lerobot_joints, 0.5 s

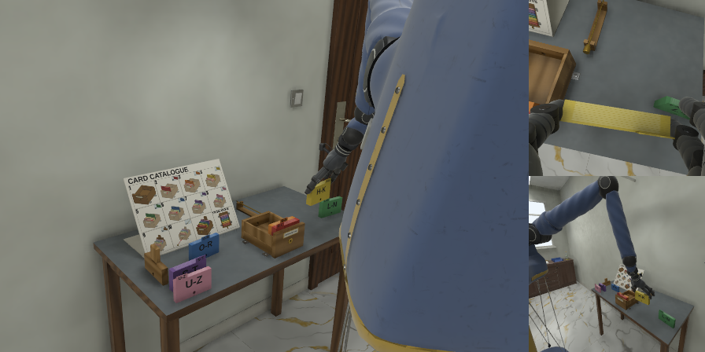R joints 6 118 -97 107 24 -7 -151, 173 -970 212, 39 -31 -87, -53 -84 6, 126, tips 0 -71 180, 15 84 178, -15 70 182. Torso joints 891. Base. Camera 256 607 788, 8 -94 -33, -99 -10 5
{"j1.pos": 5.9, "j2.pos": 117.6, "j3.pos": -97.0, "j4.pos": 106.9, "j5.pos": 24.4, "j6.pos": -7.3, "j7.pos": -151.1, "grip.pos": 83, "thumb_x.pos": 0.0, "thumb_y.pos": -71.2, "thumb_z.pos": 179.6, "index_x.pos": 15.2, "index_y.pos": 84.4, "index_z.pos": 177.8, "middle_x.pos": -15.2, "middle_y.pos": 69.8, "middle_z.pos": 181.8, "t1.pos": 891.2, "forward.pos": 0.0, "left.pos": 0.0, "turn_left.pos": 0.0}

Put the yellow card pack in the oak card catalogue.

{"j1.pos": 6.5, "j2.pos": 118.5, "j3.pos": -84.7, "j4.pos": 117.7, "j5.pos": 11.2, "j6.pos": -18.6, "j7.pos": -147.8, "grip.pos": 73, "thumb_x.pos": 0.0, "thumb_y.pos": -56.1, "thumb_z.pos": 181.1, "index_x.pos": 15.2, "index_y.pos": 84.8, "index_z.pos": 177.8, "middle_x.pos": -15.2, "middle_y.pos": 49.9, "middle_z.pos": 183.5, "t1.pos": 891.2, "forward.pos": 0.0, "left.pos": 0.1, "turn_left.pos": 0.0}
